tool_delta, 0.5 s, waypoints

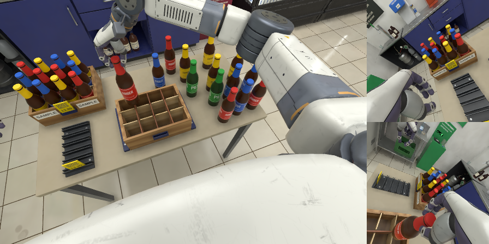R -221 397 450, 1 100 -1, -100 1 6, 20, tips 15 28 124, 23 64 125, 5 63 125, -10 43 56, -22 42 51. L -531 432 217, 0 100 0, 51 0 -86, 13, tips 15 -33 125, 24 -61 126, 7 -61 126, -10 -40 66, -21 -39 59. Base. Head -20 61. Camera 745, 0 87 49, 100 0 0

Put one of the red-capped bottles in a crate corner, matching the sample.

R501537518500500487486t503527490i499486496m500488495r500499500l500500500 L500501499500500500500t500499500i500501500m500500500l500500500 B500500500
